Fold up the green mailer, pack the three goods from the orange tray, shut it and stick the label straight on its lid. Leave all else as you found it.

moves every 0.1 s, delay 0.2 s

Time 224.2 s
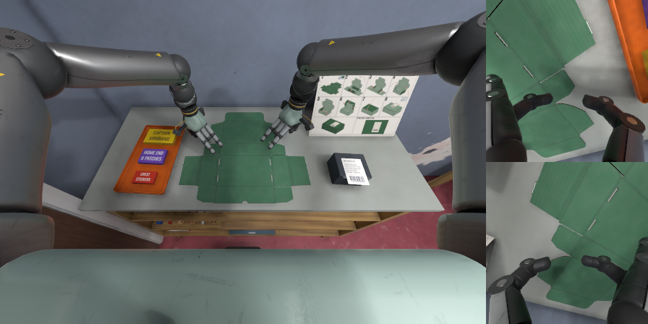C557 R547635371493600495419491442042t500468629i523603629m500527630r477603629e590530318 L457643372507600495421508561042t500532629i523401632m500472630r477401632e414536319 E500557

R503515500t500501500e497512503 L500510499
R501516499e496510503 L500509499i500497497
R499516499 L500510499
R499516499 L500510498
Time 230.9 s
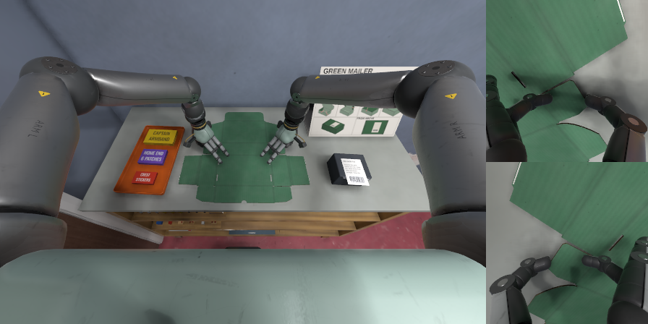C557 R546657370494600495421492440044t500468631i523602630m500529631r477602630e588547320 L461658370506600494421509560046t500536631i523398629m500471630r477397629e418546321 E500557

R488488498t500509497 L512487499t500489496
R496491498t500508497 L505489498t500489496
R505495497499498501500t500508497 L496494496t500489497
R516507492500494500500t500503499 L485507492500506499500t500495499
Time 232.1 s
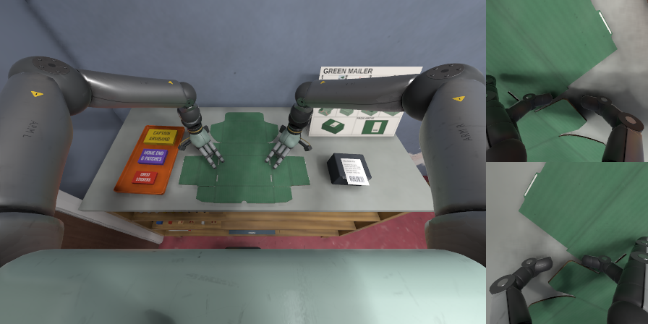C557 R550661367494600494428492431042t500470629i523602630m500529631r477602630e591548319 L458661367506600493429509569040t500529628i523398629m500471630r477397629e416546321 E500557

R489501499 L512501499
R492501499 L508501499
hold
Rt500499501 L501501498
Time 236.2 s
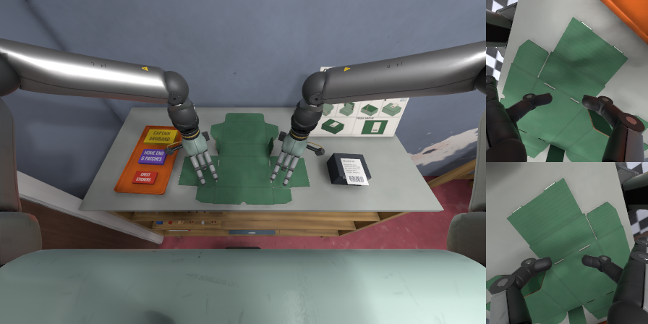C557 R545640340496600493452491413043t500469629i523601630m500529631r477601630e603531312 L461641340504600492453509588042t500531629i523398629m500471630r477397629e402531313 E500557

R507513464500518500500e515510491 L493512465500482500500
R506514466499517500500 L493515466500484500500
R505517469499514500500 L495517469500487500500
R503521476500507500500 L498521475500492500500
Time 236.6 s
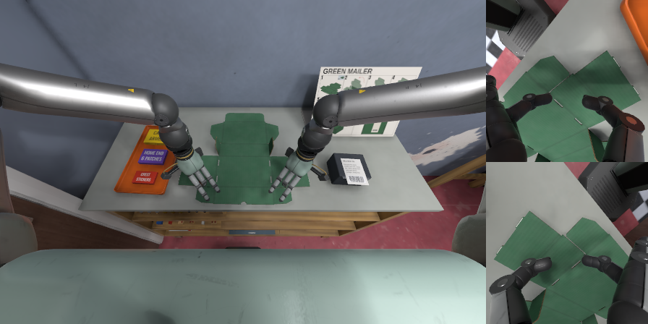C557 R548646325494600495430492429043t500469629i523601630m500529631r477601630e612535307 L458646325506600493431509571042t500531629i523398629m500471630r477397629e393536309 E500557

R501522482e507525498 L499522481
R500515489500500501500e506521497 L499515489
Re501507499
R500499499500500500500
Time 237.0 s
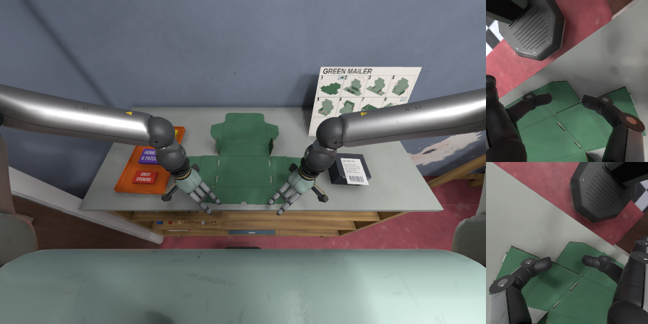C557 R550655314494600495421492439043t500469629i523601630m500529631r477601630e616544306 L457655315507600494422509562042t500531629i523398629m500471630r477397629e390543308 E500557

hold
R499500498 L500500499
R498505496 L500505498500501500500
R497510494500501500500 L501511497
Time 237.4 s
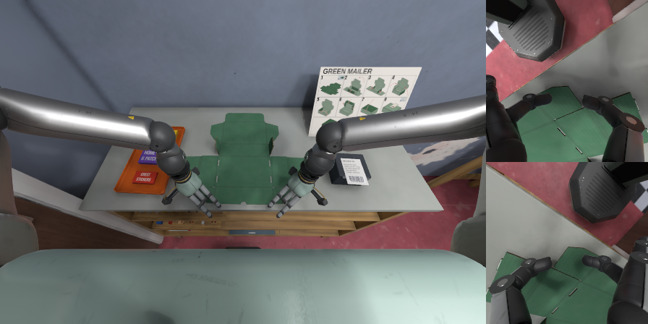C557 R550656313493600495421491439043t500469629i523601630m500529631r477601630e616545305 L457656314507600494422509562042t500531629i523398629m500471630r477397629e390544308 E500557

R497512495 L501512497
R498510498 L501509498
R495506499 L505505499e502510502
R491502499 L509503499e504512503
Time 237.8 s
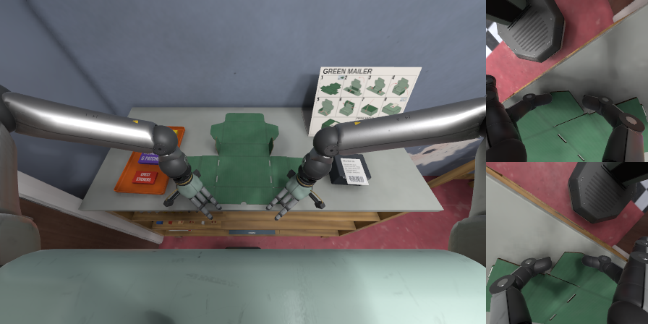C557 R549660312493600495421491440043t500469629i523601630m500529631r477601630e615548306 L457660313507600494423509563042t500531629i523398629m500471630r477397629e391547309 E500557

R489502499 L511503499t500500501
R489502499 L511503499
R492502500t500501501 L509503499
R493502501 Lt500497502
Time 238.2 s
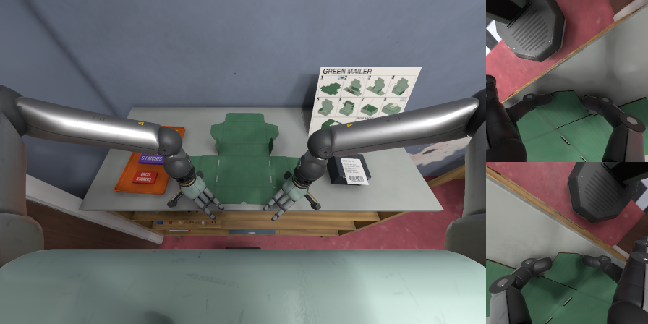C557 R546661312494600495421492440043t500468628i523601630m500529631r477601630e612549309 L459661313506600495422508562042t500531628i523398629m500472630r477397629e393550311 E500557

Rt500503501m500496499
Rt500505500i500498501m500492497r500498501 Lt500494502
R495501501t500508499i500495505m500489496r500495505 L505503501m500498501
R497498501t500504501i500503497m500503501r500503497 L503499501t500493502
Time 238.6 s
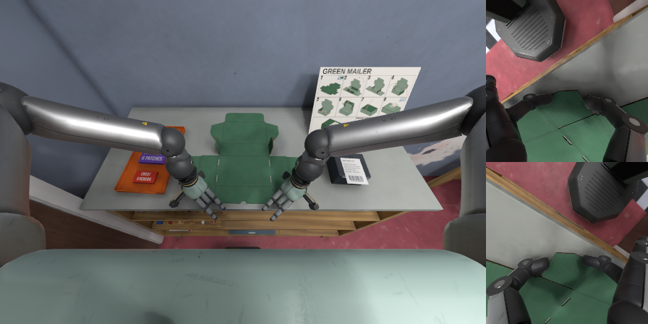C557 R545661312495600495420493441046t500465628i523601630m500528631r477601630e611549310 L460661314506600495422507562045t500535628i523398629m500472630r477397629e394550312 E500557

R498494501t500505501i500504496r500504496 L502495500t500492502
R498494501t500505500i500505496r500505496 L502496500m500500501
R498496499t500507499m500504501 L502497499t500493499m500501500
hold
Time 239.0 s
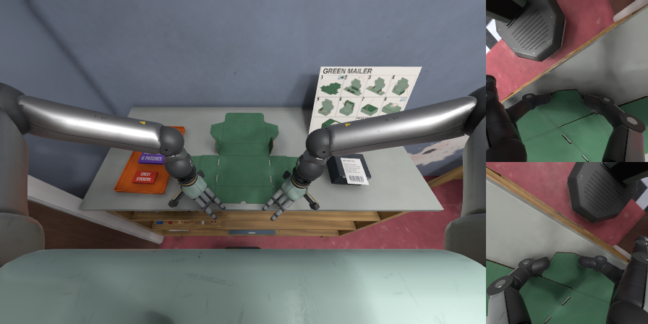C557 R545660312494600495420492440043t500465630i523601631m500525630r477601631e612549309 L460660313506600495422508562045t500533631i523398629m500470631r477397629e393549310 E500557

Rt500508498 Lt500494497
R500499499500500500500 L500499499500500500500
Rt500508497
Lt500494497
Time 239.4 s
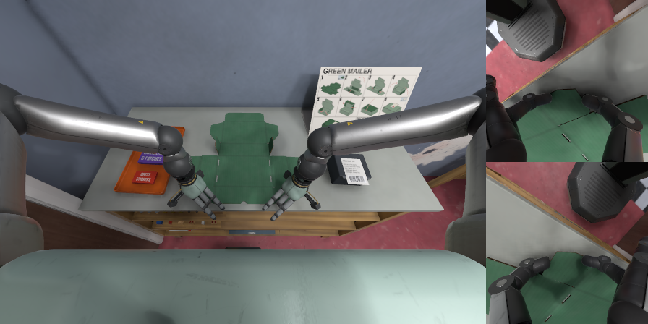C557 R546659312494600495420492440045t500467630i523603629m500529631r477603629e612548308 L460660313506600494422509562043t500531631i523398629m500471631r477397629e392549310 E500557

Lt500495497
Lt500496497
Rt500505498
hold
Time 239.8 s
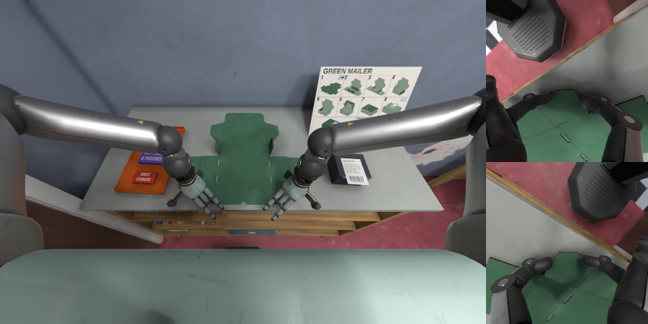C557 R546660312494600494420492441042t500470629i523603629m500529631r477603629e612548308 L459660313506600494422508562041t500529630i523398629m500471631r477397629e392549310 E500557

R497498499 L503498499t500497498
R494493500501499501500 L505493500501501499500
R491486501501499502500t500504498 L508488501t500497498
R490483500 L511484500
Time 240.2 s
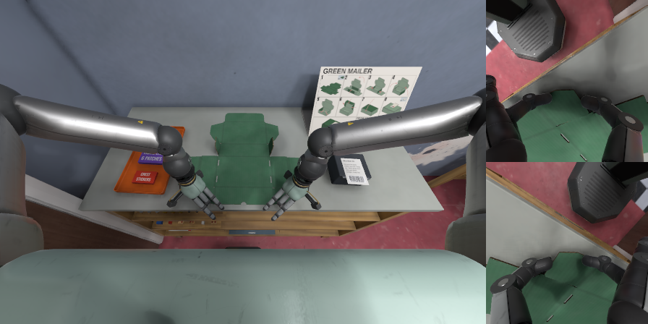C557 R546659311494600494420492441042t500470629i523603629m500529631r477603629e612548308 L459660313506600494422509562041t500530629i523398629m500471631r477397629e392549310 E500557

R489483500 L512483499
R488485500 L513484500500502499500
R489486500t500507498 L512486500t500492498
R497489500 L504489500
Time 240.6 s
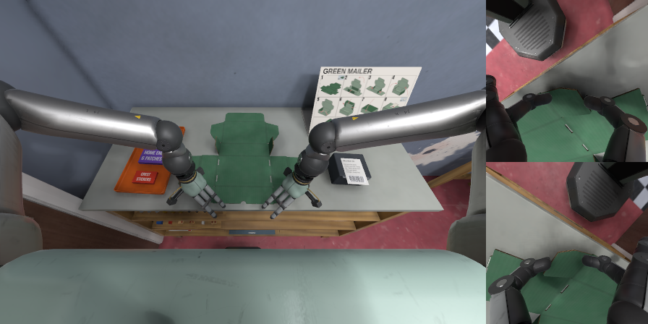C557 R544654312493600495420492441044t500468629i523603629m500529631r477603629e612545308 L461654313506600495422508562045t500534629i523398629m500471631r477397629e393546310 E500557

R507495498499497501500 L494495498500502499500t500492499
R516507494500493500500t500502500 L484507494500506500500t500497500
R520519490500490500500t500497502 L480519490500511500500t500502501
R514524491500492500500e505513496 L486525492500508500500t500504502
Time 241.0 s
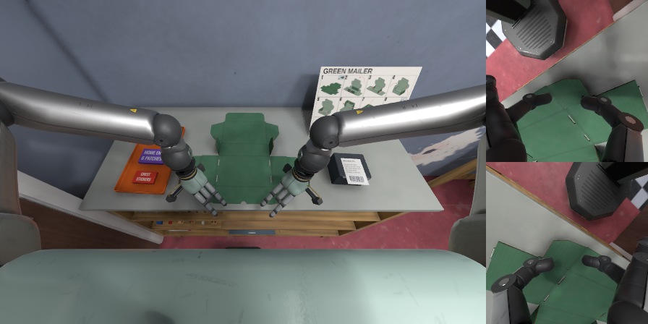C557 R544649312492600495421491439039t500473627i523603629m500529631r477603629e613543307 L462650313507600495423509563039t500528627i523398629m500471631r477397629e392543309 E500557

R505523496t500496501e498512502 L494523497e500511501
R500516500 L499516500
R498509500 L503509500
R494504499 L507504499
